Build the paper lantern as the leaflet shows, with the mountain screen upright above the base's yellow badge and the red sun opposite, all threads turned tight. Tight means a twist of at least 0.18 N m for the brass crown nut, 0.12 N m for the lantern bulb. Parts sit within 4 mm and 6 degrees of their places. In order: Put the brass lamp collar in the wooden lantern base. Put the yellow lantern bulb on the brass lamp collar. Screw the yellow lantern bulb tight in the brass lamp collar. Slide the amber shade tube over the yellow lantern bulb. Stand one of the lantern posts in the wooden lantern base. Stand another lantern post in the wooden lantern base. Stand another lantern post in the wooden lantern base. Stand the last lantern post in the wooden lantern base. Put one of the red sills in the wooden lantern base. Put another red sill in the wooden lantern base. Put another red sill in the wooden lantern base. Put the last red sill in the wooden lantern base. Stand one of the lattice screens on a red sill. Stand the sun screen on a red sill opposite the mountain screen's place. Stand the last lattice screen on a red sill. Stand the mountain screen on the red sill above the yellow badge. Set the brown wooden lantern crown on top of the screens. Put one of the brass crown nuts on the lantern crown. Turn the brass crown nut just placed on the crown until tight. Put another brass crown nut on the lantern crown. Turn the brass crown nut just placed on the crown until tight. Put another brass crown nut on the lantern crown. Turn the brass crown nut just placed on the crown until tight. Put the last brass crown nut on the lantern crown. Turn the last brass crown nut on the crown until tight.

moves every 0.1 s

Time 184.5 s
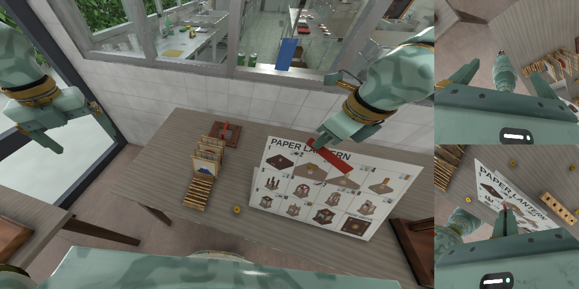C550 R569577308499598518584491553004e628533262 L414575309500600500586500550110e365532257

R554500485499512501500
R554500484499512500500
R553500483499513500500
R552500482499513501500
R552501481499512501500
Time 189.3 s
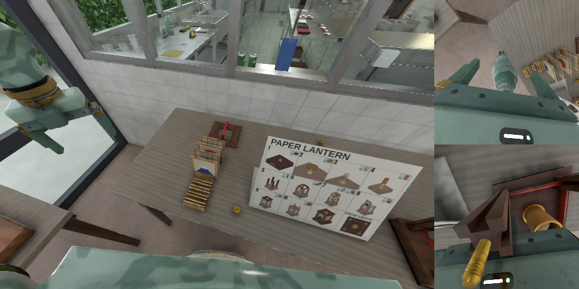C550 R666635267502599512597501475004e634551201 L414575309500600500586500550110e365532257

R500520500500499500500e504493511
R500512500e503495509
R499508500e502497506
R500503500e501497503
hold
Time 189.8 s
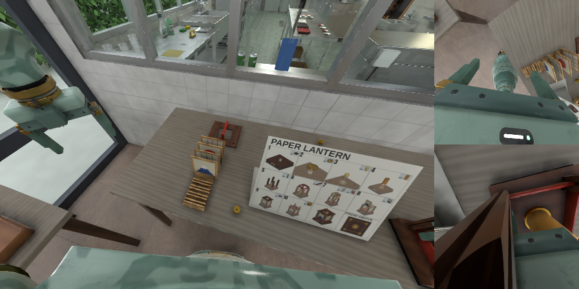C550 R666641267502599512597501476004e636549205 L414575309500600500586500550110e365532257

R500500500
hold
R500500500500500500520
hold
hold
hold
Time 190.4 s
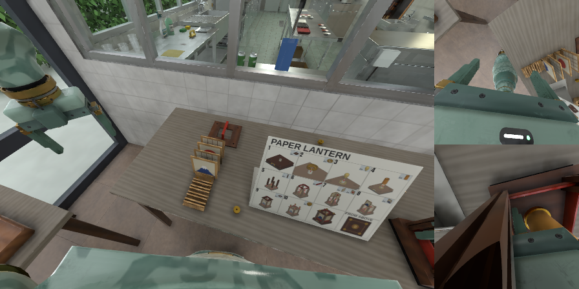C550 R666641267502599512597501476024e636549205 L414575309500600500586500550110e365532257

R499497500
R499488500
R500476500e498492489
R500462499
R500453500
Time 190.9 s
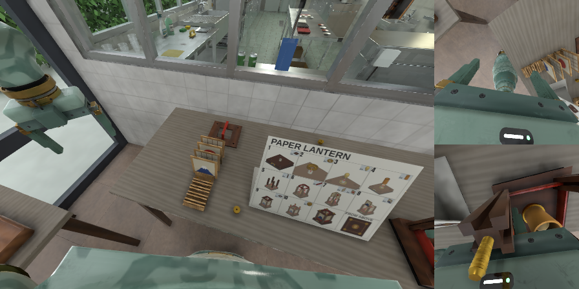C550 R665633267502599512597501476024e635546201 L414575309500600500586500550110e365532257

R500449500
R500447500500501500500e496494488
R498449501e497495492
R494453503500502501500e498493495
R483465507499504501500e499494497
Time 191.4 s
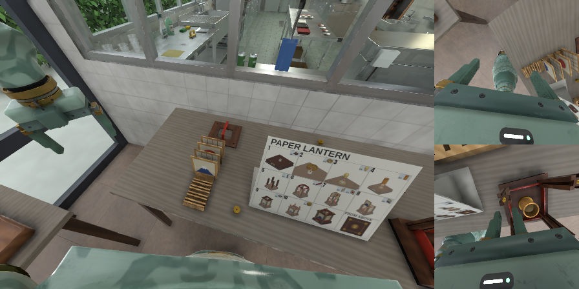C550 R664603267502599513597501475024e633543195 L414575309500600500586500550110e365532257

R471477512499508500500e500497500
R461486517499511500500e502499505
R454491519499512501500e503501508
R451493520500512501500e504501512
R450494521500513501500e506501518
